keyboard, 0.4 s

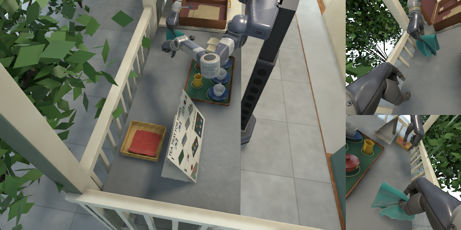R 8 1086 1496, 0 100 0, -43 0 -90, 0, tips 16 40 123, 17 56 124, 7 45 63, -10 43 56, -22 42 51. L -18 1048 1219, -8 99 12, 54 14 -83, 19, tips 15 -23 124, 15 -71 126, 6 -44 74, -10 -40 66, -21 -39 59. Base. Camera 1270, 0 82 57, 100 0 0

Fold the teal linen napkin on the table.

L> x1
